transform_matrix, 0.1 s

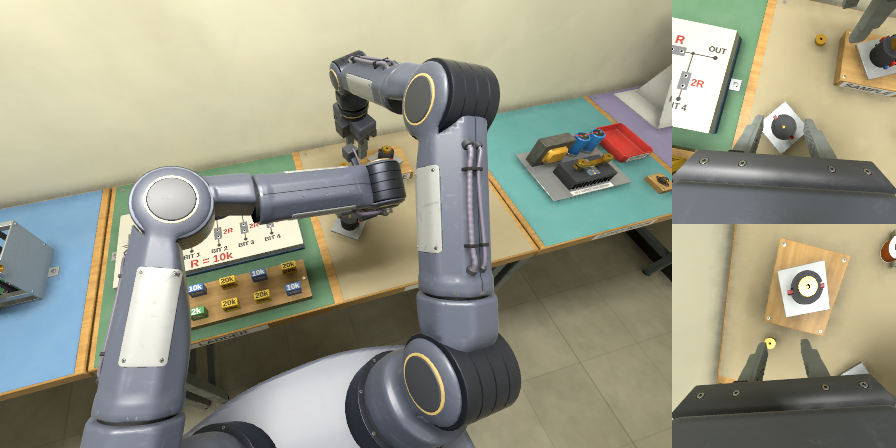R 628 -312 96, 7 -14 -99, -97 -23 -4, 44. L 465 -228 85, 51 2 -86, 2 -100 -1, 54. Camera 41 -28 691, 53 -20 -82, -36 -93 0
right matrix: 0.223 -0.972 0.071 0.628 -0.963 -0.231 -0.137 -0.312 0.149 -0.038 -0.988 0.096; gripper: 0.044
left matrix: 0.861 0.019 0.508 0.465 0.011 -1.000 0.017 -0.228 0.508 -0.009 -0.861 0.085; gripper: 0.054

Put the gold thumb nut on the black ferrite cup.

right matrix: 0.330 -0.935 0.130 0.636 -0.910 -0.352 -0.221 -0.307 0.252 -0.046 -0.967 0.093
left matrix: 0.862 0.019 0.507 0.465 0.011 -1.000 0.018 -0.228 0.507 -0.010 -0.862 0.089
